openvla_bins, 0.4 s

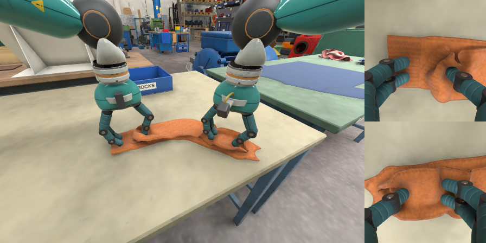R 109 40 339, -2 80 59, -84 -34 42, 42, tips 0 -31 145, 12 29 146, -12 28 146. L -138 35 347, -1 81 58, 90 -25 36, 48, tips 0 36 145, 12 -29 147, -12 -29 146. Base. Head 0 36. Camera 252, 0 -81 -59

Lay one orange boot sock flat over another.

131 129 126 128 128 128 103 128 122 129 128 133 129 128 134 129 124 129 127 128 128 128 119 128 131 128 128 124 128 128 123 128 128 128 128 128 128
